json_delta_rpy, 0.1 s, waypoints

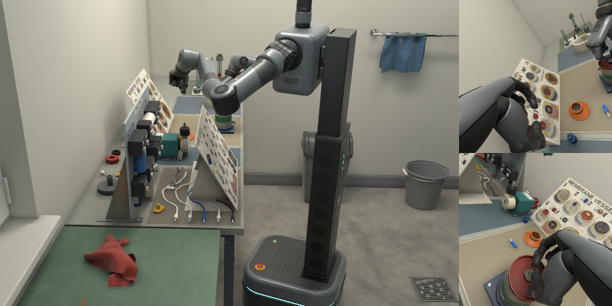R 468 -176 141, -12 9 -99, 67 74 -1, 1, tips 17 32 107, 25 56 109, 6 44 65, -14 42 58. L 540 137 284, 12 -10 -99, -75 65 -15, 11, tips 17 -27 108, 26 -66 110, 6 -43 75, -13 -40 66. Base. Camera -447 2035 949, 34 -85 -41, -93 -37 1

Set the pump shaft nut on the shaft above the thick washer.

{"right": {"position": {"x": -1.1, "y": 0.3, "z": -3.1}, "rotation": {"roll": 0.0, "pitch": 0.1, "yaw": 0.0}, "thumb": {"thumb_x": 1.4, "thumb_y": 3.4, "thumb_z": -1.1}, "index": {"index_x": 0.0, "index_y": -4.5, "index_z": -2.6}, "middle": {"middle_x": 0.0, "middle_y": 0.0, "middle_z": -0.1}, "ring": {"ring_x": 0.2, "ring_y": -0.9, "ring_z": 0.8}}, "left": {"position": {"x": -0.2, "y": 0.1, "z": -0.5}, "rotation": {"roll": 0.2, "pitch": 0.0, "yaw": -0.1}, "grip": 0.13, "thumb": {"thumb_x": 0.1, "thumb_y": -0.1, "thumb_z": 0.0}, "index": {"index_x": 0.4, "index_y": 0.0, "index_z": 0.0}, "middle": {"middle_x": 0.0, "middle_y": 0.0, "middle_z": 0.1}, "ring": {"ring_x": -0.2, "ring_y": -0.1, "ring_z": -1.6}}, "base": {"forward": 0.1, "left": 0.0, "turn_left": 0.0}}
